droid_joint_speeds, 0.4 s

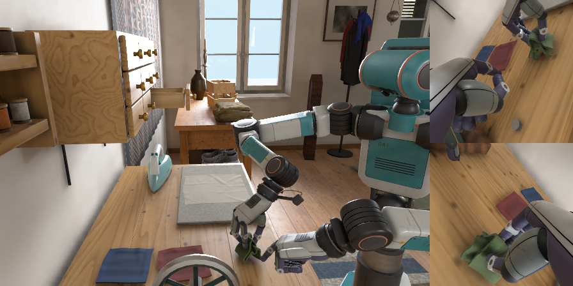R joints 79 58 -82 117 38 -83 86, 563 -261 49, 4 -2 -100, 91 -40 4, 14, tips 18 32 122, 21 62 123, 4 62 123, -12 63 119, -27 77 107. L joints 80 14 -68 66 91 -58 -39, 650 -99 89, 9 -13 -99, -17 97 -14, 0, tips 33 -78 94, 29 -110 116, 5 -29 74, -8 -26 69, -19 -28 64. Torso joints 289. Camera 1149 123 570, -72 -62 -31, -65 76 0

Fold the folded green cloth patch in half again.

[0.12, -0.11, 0.16, -0.44, 0.90, -0.10, -0.47, 0.86, 0.000, 0.000, 0.000, 0.000, 0.000, 0.000, 0.000, 0.000, 0.000, 0.000, 0.000, 0.000, 0.000, 0.000, 0.000, 0.00, 0.00, 0.00, 0.00, 0.00, 0.00, 0.00, 1.00, 0.000, 0.000, 0.000, 0.000, 0.000, 0.000, 0.000, 0.000, 0.000, 0.000, 0.000, 0.000, 0.000, 0.000, 0.000, 0.000]
